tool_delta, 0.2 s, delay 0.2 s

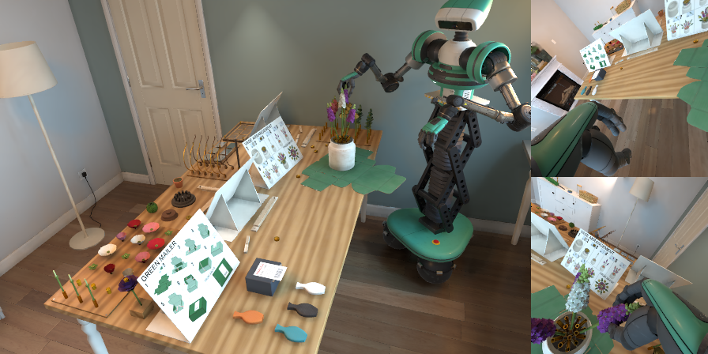R 395 746 2158, -11 97 -22, -95 -4 32, 23, tips 15 29 124, 24 68 125, 6 66 125, -10 42 56, -22 42 51. L 671 827 1611, 0 100 0, 94 0 35, 28, tips 15 -25 124, 24 -68 126, 6 -69 125, -10 -40 66, -21 -39 60. Base. Camera 1152, -4 50 87, 100 9 0

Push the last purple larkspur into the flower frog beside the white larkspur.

R501499517500501499485t502520494i498490497m500492497r500500500l501499500 L501500500500500500500t500500500i500500500m500500500r500499500l500500500 B500500500
